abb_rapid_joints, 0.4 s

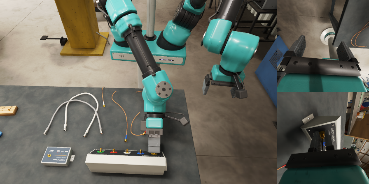R joints -25 63 74 77 -27 14, 788 93 67, 81 9 -58, 58 -1 81, 15. L joints -2 26 112 -28 46 22, 566 314 149, 0 0 -100, 0 -100 0, 94. Camera 1048 82 633, -67 -10 -74, -14 99 -1
T_ROB_R: MoveAbsJ [-24.5,62.8,73.6,77.3,-27.0,13.8], vmax, fine, tool0;
T_ROB_R: g_MoveTo 15.4;
T_ROB_L: MoveAbsJ [-1.5,26.1,112.2,-28.5,46.0,22.3], vmax, fine, tool0;
T_ROB_L: g_MoveTo 94.0;

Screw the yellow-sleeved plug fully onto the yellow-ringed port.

T_ROB_R: MoveAbsJ [-24.6,62.8,73.8,76.6,-27.0,-13.4], vmax, fine, tool0;
T_ROB_R: g_MoveTo 2.2;
